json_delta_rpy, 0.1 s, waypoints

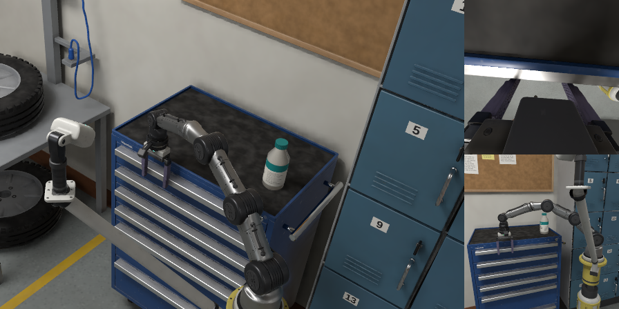R 535 242 909, 0 0 -100, -71 -71 0, 80. Camera -931 414 2119, 78 -23 -59, -19 -97 13

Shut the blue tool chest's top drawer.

{"arm": {"position": {"x": 1.4, "y": -1.2, "z": -0.5}, "rotation": {"roll": 0.0, "pitch": -0.1, "yaw": 0.0}}}
